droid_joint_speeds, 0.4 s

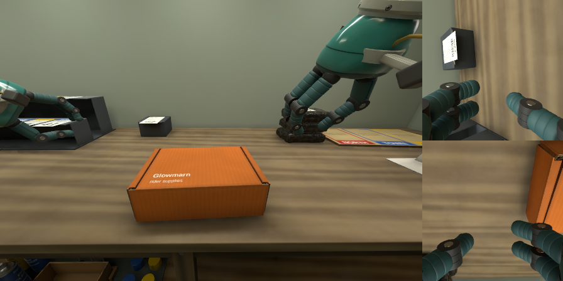R joints 98 76 -80 133 73 -75 -9, 439 -195 987, 41 1 -91, -2 100 0, 37, tips 0 -27 145, 12 26 147, -12 27 147. L joints 39 85 -36 106 71 -29 21, 574 354 953, 74 -31 -60, -59 15 -80, 26, tips 0 22 146, 12 -21 147, -12 -21 146. Torso joints 469. Base. Head -2 23. Camera 200 -4 1056, 92 -4 -38, -4 -100 0

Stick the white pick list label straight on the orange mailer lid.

[0.00, 0.00, 0.00, 0.00, 0.00, 0.00, 0.00, 0.71, 0.000, 0.000, 0.000, 0.000, 0.000, 0.000, 0.000, 0.000, 0.000, -0.05, -0.12, 0.04, -0.31, -0.06, 0.25, 0.30, 0.80, 0.000, 0.000, 0.000, 0.000, 0.000, 0.000, 0.000, 0.000, 0.000, -0.001, 0.000, 0.000, 0.000, 0.00, 0.00]
